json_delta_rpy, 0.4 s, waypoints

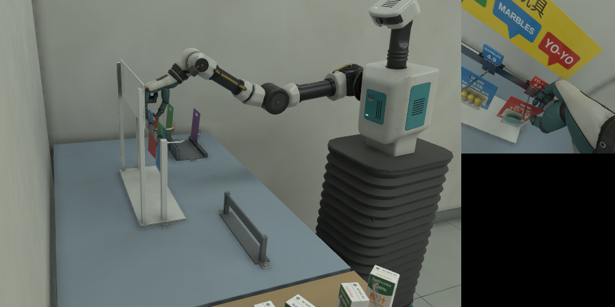R 776 -314 217, 19 3 -98, 97 -16 19, 16, tips 15 30 124, 23 64 125, 6 59 123, -10 41 62, -22 40 55. Base. Camera 1178 926 606, -46 -81 -37, -88 48 6

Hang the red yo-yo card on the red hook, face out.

{"arm": {"position": {"x": 0.1, "y": -0.3, "z": 2.3}, "rotation": {"roll": 0.2, "pitch": -0.2, "yaw": 0.2}, "grip": 0.24, "thumb": {"thumb_x": 0.0, "thumb_y": -0.2, "thumb_z": 0.0}, "index": {"index_x": 0.0, "index_y": 0.6, "index_z": -0.2}, "middle": {"middle_x": 1.2, "middle_y": 14.2, "middle_z": 4.4}, "ring": {"ring_x": 0.0, "ring_y": 0.1, "ring_z": 2.9}, "little": {"little_x": 0.9, "little_y": -1.6, "little_z": 3.0}}, "base": {"forward": 0.1, "left": 0.0, "turn_left": 0.0}}
